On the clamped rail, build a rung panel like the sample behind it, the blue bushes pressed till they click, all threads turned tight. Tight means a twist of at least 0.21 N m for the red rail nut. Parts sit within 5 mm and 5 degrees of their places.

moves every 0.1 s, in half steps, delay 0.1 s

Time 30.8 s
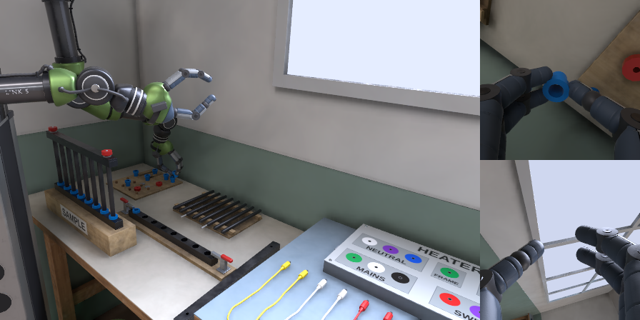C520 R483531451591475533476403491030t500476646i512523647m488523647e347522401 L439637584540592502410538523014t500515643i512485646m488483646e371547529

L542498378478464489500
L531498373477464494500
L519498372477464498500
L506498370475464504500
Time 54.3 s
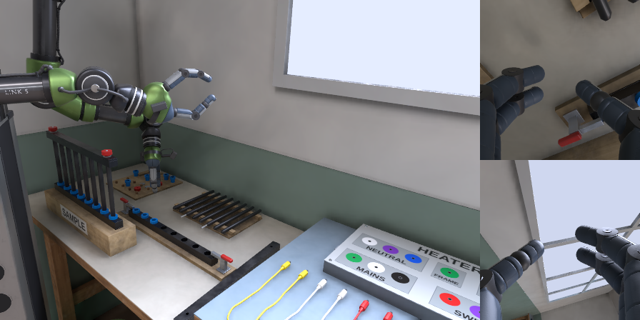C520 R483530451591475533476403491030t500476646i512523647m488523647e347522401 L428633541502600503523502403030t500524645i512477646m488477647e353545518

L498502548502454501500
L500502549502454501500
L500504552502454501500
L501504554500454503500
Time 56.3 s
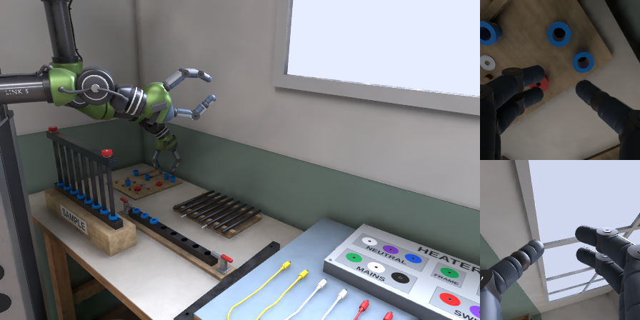C520 R483530451591475533476403491030t500476646i512523647m488523647e347522401 L428637597497600500599503512030t500524645i512477647m488477647e369547527

L490520552501466496500
L491536533501478496500
L496532517
hold
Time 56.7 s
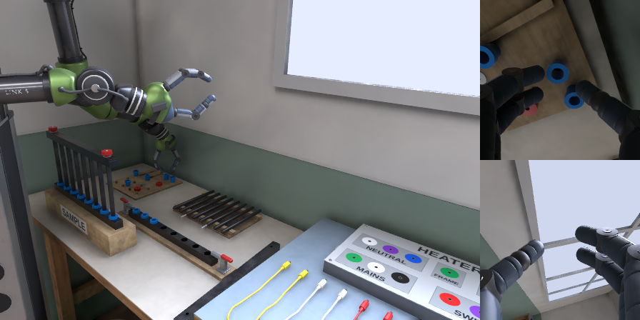C520 R483531451591475533476403491030t500476646i512523647m488523647e347522401 L426642606499600499595501531030t500524645i512477647m488477647e372547533

L499502502
hold
hold
hold
L497510498500498500500
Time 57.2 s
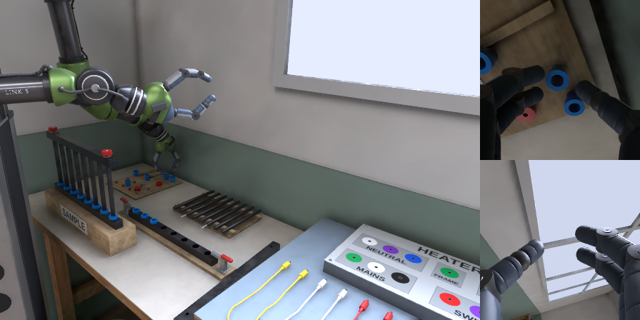C520 R483531451591475533476403491030t500476646i512523647m488523647e347522401 L426643606500600499595501532030t500524645i512477646m488477647e373546534

L496520495
L498526496503498500500
L498522499
L498514499
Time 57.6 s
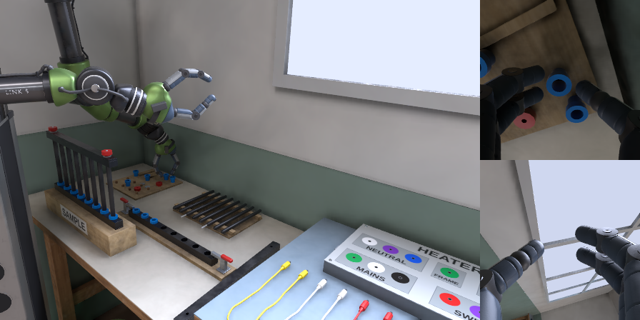C520 R483531451591475533476403491030t500476646i512523647m488523647e347522401 L425646606500600500594500533030t500524645i512477646m488477647e373546535

L498506499500500500500
hold
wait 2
Lt500493500i500508500m500508500
Lt500498500i500502500m500502500
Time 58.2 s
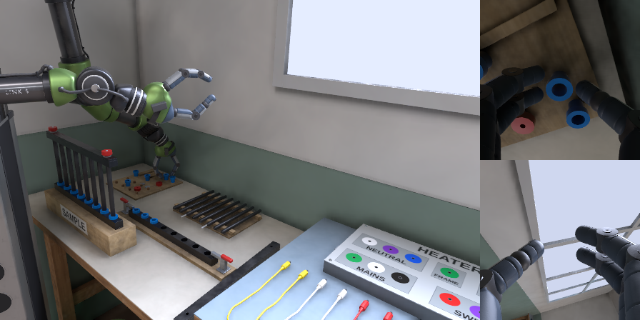C520 R483531451591475533476403491030t500476646i512523647m488523647e347522401 L425648606500600500594500533030t500524645i512477646m488477647e374546535

Lt500489496i500509497m500509497
Lt500496500i500505500m500505500
Lt500500501
Lt500495499i500504499m500504499
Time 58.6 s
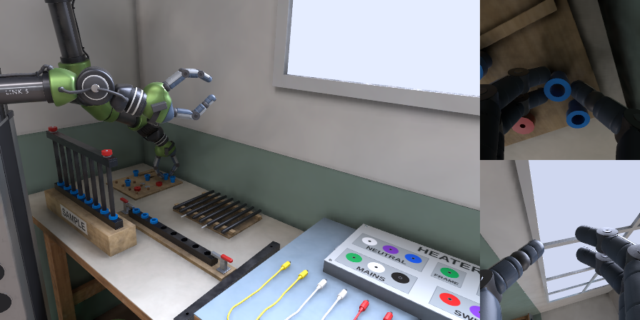C520 R483531451591475533476403491030t500476646i512523647m488523647e347522401 L425648606500600500594500533018t500518644i512483646m488483646e374546535

Lt500483492i500512494m500512494
Lt500473486i500519491m500519491
L500482497
L500452497i500520492m500520492
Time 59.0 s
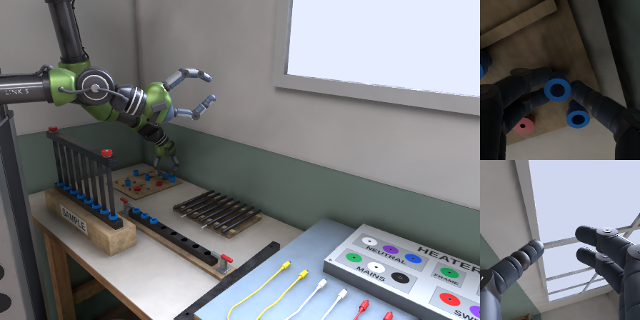C520 R483531451591475533476403491030t500476646i512523647m488523647e347522401 L425648606500600500594500533014t500516643i512485645m488484646e374546535

L503432478500508500500i500520491m500520491
L511430446497518500500
L516448411496528502500
L519470389495534504500
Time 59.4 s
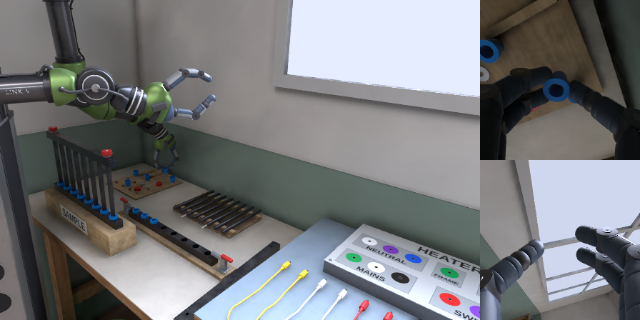C520 R483531451591475533476403491030t500476646i512523647m488523647e347522401 L426638602500600500596500529014t500515643i512484646m488484646e370547529

L520490377495538504500
L521498376495540504500
L521500376493540503500
L523500374493540503500
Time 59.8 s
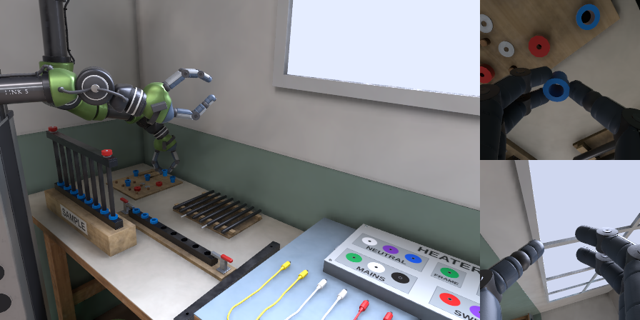C520 R483531451591475533476403491030t500476646i512523647m488523647e347522401 L430634581497600498600503507014t500515643i512484646m488484646e363546519

L523500374493540503500
L523498374493540503500
L523498374493540503500
L523498374493540503500
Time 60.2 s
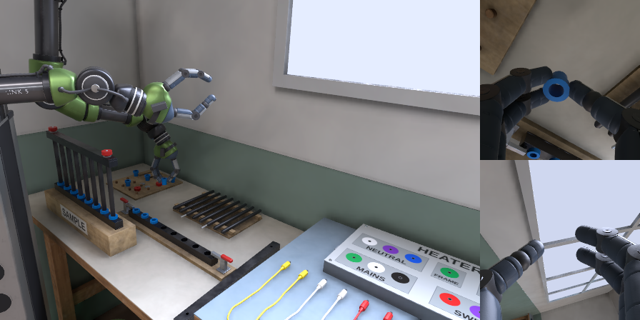C520 R483530451591475533476403491030t500476646i512523647m488523647e347522401 L434634558493600496598506481014t500515643i512484646m488484646e356545517

L523500374493540503500
L524500375493540503500
L525500374493540503500
L525500374493540503500
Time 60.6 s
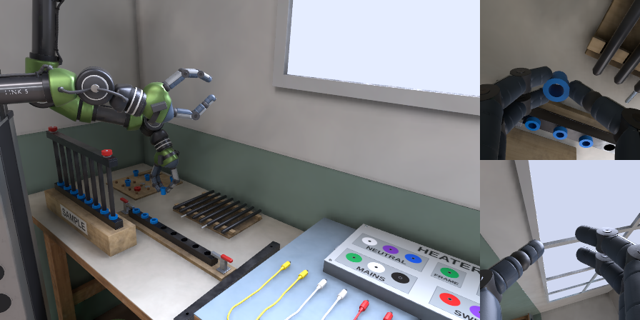C520 R483530451591475533476403491030t500476646i512523647m488523647e347522401 L438634536490599495590507457014t500515643i512484646m488484646e352545521

L524500372493540503500
L524500372492540504500
L525498374492540504500
L525500374492540504500t500478490i500521491m500521491
